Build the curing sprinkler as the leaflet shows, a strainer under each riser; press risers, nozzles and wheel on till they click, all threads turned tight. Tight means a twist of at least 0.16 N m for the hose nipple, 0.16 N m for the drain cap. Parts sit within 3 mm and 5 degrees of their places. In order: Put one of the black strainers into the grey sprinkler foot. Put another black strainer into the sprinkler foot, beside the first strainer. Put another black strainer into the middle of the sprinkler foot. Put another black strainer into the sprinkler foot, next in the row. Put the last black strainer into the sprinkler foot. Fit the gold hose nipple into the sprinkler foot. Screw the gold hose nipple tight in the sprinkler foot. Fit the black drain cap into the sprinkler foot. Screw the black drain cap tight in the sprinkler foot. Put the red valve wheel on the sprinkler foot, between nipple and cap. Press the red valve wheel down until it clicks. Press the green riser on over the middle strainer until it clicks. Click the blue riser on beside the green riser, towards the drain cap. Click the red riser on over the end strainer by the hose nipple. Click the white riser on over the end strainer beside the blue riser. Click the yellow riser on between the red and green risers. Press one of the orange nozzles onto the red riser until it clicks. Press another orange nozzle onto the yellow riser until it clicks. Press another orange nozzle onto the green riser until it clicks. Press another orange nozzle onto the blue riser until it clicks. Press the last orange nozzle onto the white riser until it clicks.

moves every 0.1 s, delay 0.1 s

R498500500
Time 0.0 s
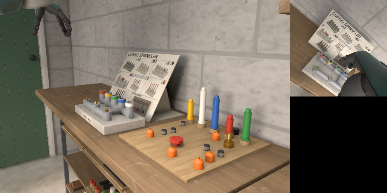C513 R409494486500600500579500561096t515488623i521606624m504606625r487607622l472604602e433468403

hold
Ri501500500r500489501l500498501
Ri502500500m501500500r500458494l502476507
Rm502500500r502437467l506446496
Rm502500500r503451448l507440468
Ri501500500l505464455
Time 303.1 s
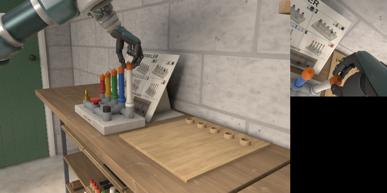C513 R483523469499600502593500538016t515532624i524563625m505564624r490543556l478542551e472473376

R498505500
R498500500e502504501
R498499500
R498499500
R498499500
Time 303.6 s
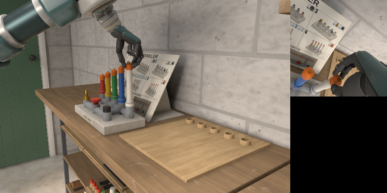C513 R483522470498600501593501538016t515532624i524563625m505564625r490543556l478542551e473474376

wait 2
Rt501513496i499493498m500493498
Rt501500500i500499500m500499500
Rt500499500i500501500m500501500
Rt500499500i500502500m500501500
Rt500499500i500502500m500502500
Rt500498500i500503500m500502500
Rt500490500i500508500m500509500r500498503l501498502
Rt500485500i499513500m501515499r500499503l500499503
Rt500483500i499516500m501517500r500498506l501498505
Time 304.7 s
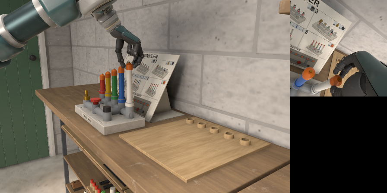C513 R483522470499600501593501538028t514527624i525569625m505569625r490543557l478542552e473474376

Rt501483500i499516500m501515500r500499504l500499504
Ri500510500m501508500r500500503
Rr500500502l500500502
Rt500498500r500500502
Rr500500502l501500502
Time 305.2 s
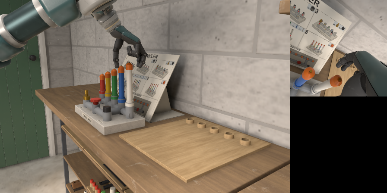C513 R483522470499600501593501538070t515504624i524589625m506589625r490541564l478540558e473474376

Rr500500502
hold
R499497499r500499501l500499501
R499492499
R498483498
R495473497
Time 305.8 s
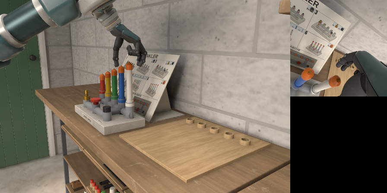C513 R483521470499600501593501538070t515504624i524589625m507589625r490540566l478539560e472474376

R488467490
R478466480
R469468471499499499500
R464470467
R464476468
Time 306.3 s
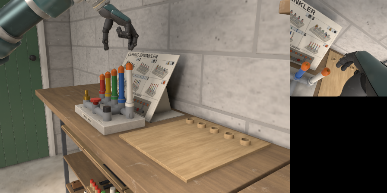C513 R474505461500600501592500538070t515504624i524589625m507589625r490540566l478539560e469469370

R468483471
R475491477499500500500e496500486
R484499485e502506494
R491504493e505508499
hold
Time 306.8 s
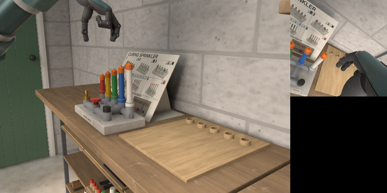C513 R462499449500600500592499538070t515504624i524589625m507589625r490540566l478539560e465466362

hold
hold
hold
hold
hold
